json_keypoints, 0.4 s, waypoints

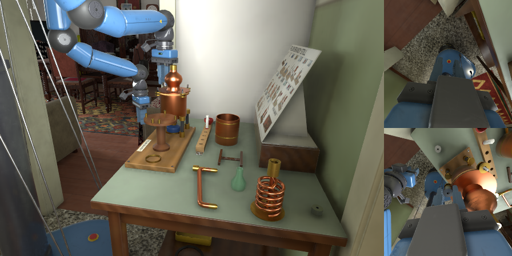R 426 215 992, 0 0 -100, 79 -61 0, 24. L 308 344 781, 0 0 -100, 50 -87 0, 27. Base. Camera 473 -802 1176, 6 93 -35, 100 -6 2
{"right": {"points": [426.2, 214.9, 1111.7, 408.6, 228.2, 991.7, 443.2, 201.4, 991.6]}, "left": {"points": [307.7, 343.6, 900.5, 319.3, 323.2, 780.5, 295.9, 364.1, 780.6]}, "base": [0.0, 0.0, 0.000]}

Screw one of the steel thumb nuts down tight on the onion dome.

{"right": {"points": [426.3, 214.7, 1110.7, 425.7, 224.8, 990.7, 426.5, 204.9, 990.7]}, "left": {"points": [307.8, 343.4, 900.5, 319.4, 323.1, 780.5, 296.0, 364.0, 780.6]}, "base": [0.4, 0.1, 0.000]}
